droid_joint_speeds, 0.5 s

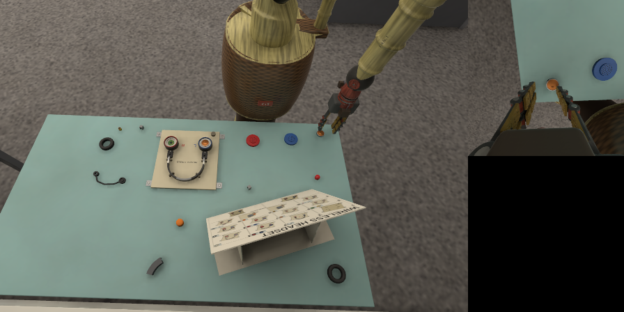R joints -51 35 27 122 1 -5 50, 257 277 49, 0 -1 -100, 0 -100 1, 47. Torso joints 364. Base. Camera 851 -122 887, -47 1 -88, -3 100 2

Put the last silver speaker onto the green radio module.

[0.05, 0.04, 0.03, -0.02, -0.01, -0.05, -0.04, 0.64, 0.000, 0.000, 0.000, 0.000]
